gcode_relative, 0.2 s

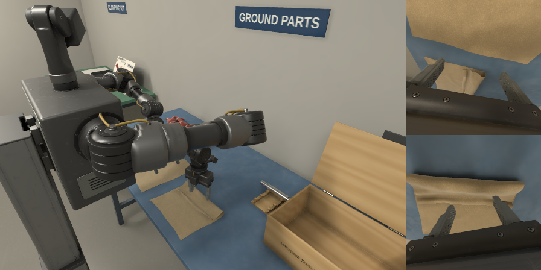R 412 -108 70, 0 0 -100, 30 -95 0, 75. L 398 132 79, 0 -43 -90, 100 -1 0, 110. Base. Camera -59 -743 803, 53 69 -49, 78 -62 -1

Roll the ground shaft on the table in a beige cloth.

T1 G91 G1 X3.1 Y7.1 Z-4.2 A-0.1 B0.1 C-7.5 S78.8
